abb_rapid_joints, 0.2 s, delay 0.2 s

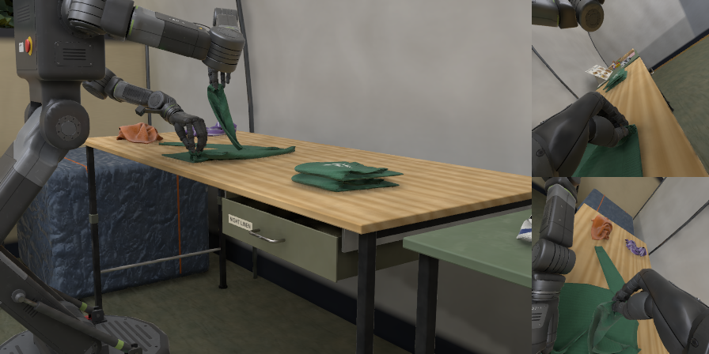R joints 73 20 -63 90 77 -73 -9, 487 31 1009, 0 0 -100, 31 95 0, 0, tips 16 40 125, 22 52 126, 7 52 126, -12 47 122, -27 49 110. L joints 51 34 -86 104 76 -18 -26, 356 -63 821, 8 -44 -90, -16 88 -44, 0, tips 15 -38 124, 21 -51 126, 3 -49 125, -12 -47 122, -27 -49 109. Torso joints 321. Base. Camera -466 -1696 1062, 54 82 -18, 83 -55 0
T_ROB_R: MoveAbsJ [72.8,20.1,-62.9,89.9,77.4,-72.8,-9.3], vmax, fine, tool0;
T_ROB_R: g_MoveTo 0.0;
T_ROB_R: Set_thumb [15.6,40.1,125.5];
T_ROB_R: Set_index [22.1,52.2,126.3];
T_ROB_R: Set_middle [7.0,52.0,125.9];
T_ROB_R: Set_ring [-12.4,47.3,122.0];
T_ROB_R: Set_little [-27.2,49.4,109.6];
T_ROB_L: MoveAbsJ [50.6,34.4,-86.4,103.7,76.1,-17.8,-26.2], vmax, fine, tool0;
T_ROB_L: g_MoveTo 0.0;
T_ROB_L: Set_thumb [14.6,-37.8,124.3];
T_ROB_L: Set_index [21.4,-50.6,125.7];
T_ROB_L: Set_middle [2.8,-49.1,125.0];
T_ROB_L: Set_ring [-12.4,-46.5,122.0];
T_ROB_L: Set_little [-27.3,-48.9,109.3];
Set_torso [320.5];
Set_base [0.0,0.0,0.0];

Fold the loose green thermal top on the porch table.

T_ROB_R: MoveAbsJ [70.9,15.6,-65.3,86.0,73.9,-69.7,-9.1], vmax, fine, tool0;
T_ROB_R: Set_thumb [21.1,86.5,96.9];
T_ROB_R: Set_index [17.8,23.7,111.1];
T_ROB_R: Set_middle [4.9,38.5,118.3];
T_ROB_R: Set_little [-27.1,49.4,109.6];
T_ROB_L: MoveAbsJ [51.1,35.8,-89.3,102.9,85.1,-13.4,-35.7], vmax, fine, tool0;
T_ROB_L: Set_thumb [21.2,-80.2,99.0];
T_ROB_L: Set_index [18.1,-24.4,111.6];
T_ROB_L: Set_middle [4.8,-37.6,118.5];
T_ROB_L: Set_little [-27.3,-49.5,109.3];
Set_torso [321.9];
Set_base [0.1,0.1,0.0];
